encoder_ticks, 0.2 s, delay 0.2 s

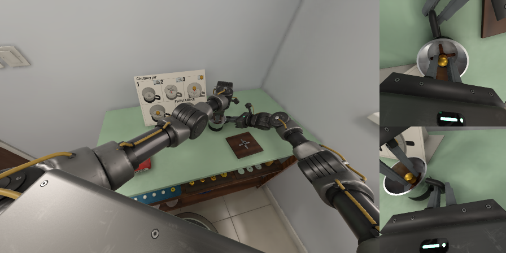R joints 59 14 -54 47 -45 2 -143, 739 -44 45, 42 72 -55, 87 -50 0, 13. L joints 68 -22 -8 20 28 -89 92, 694 33 64, -1 0 -100, -99 -13 1, 23. Torso joints 787. Base. Head 18 49. Camera 124 24 620, 62 20 -75, 31 -95 0
2718,2202,1431,2585,1538,2071,426,13,2819,1803,1957,2271,2368,1030,3099,23,787,0,0,2048,2253,2605

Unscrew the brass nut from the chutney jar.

2720,2201,1430,2581,1535,2071,427,0,2838,1794,1978,2227,2401,1064,3697,0,787,0,0,2048,2252,2605
